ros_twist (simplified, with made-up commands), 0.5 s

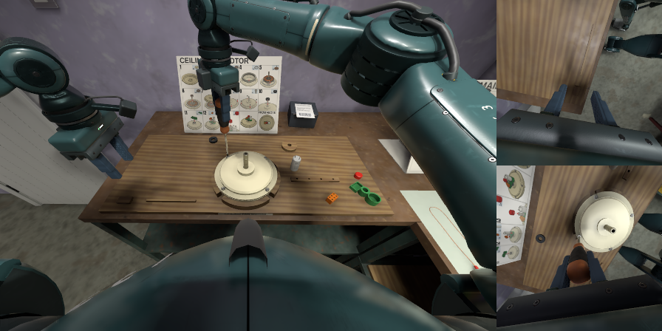R 513 70 222, -1 1 -100, -82 -57 0, 29. L 370 301 174, 1 -1 -100, -100 0 -1, 46. Base. Head 0 48. Camera 107 0 463, 67 0 -74, 0 -100 0

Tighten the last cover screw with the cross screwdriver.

right_twist: {linear: {x: 0.000, y: 0.001, z: 0.018}, angular: {x: -0.01, y: 0.00, z: -1.52}}
right_gripper: {position: 0.001}
left_twist: {linear: {x: 0.000, y: 0.000, z: 0.000}, angular: {x: 0.00, y: 0.00, z: 0.00}}
left_gripper: {position: 0.046}
cmd_vel: {linear: {x: 0.000, y: 0.000}, angular: {z: 0.000}}
head: {pan: 0.00, tilt: 0.00}
